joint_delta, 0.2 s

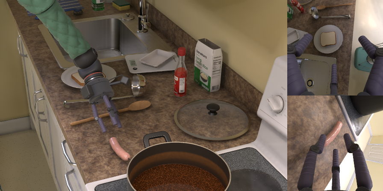R joints 21 32 44 71 77 -61 56, 533 -508 68, 9 -79 -61, 5 -61 79, 45. L joints 4 6 27 112 54 36 70, 468 45 272, 21 -74 -64, -88 -43 20, 102. Torso joints 379. Camera 175 -1693 869, 32 81 -49, 93 -36 0

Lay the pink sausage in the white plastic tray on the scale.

R511514503490485486504500
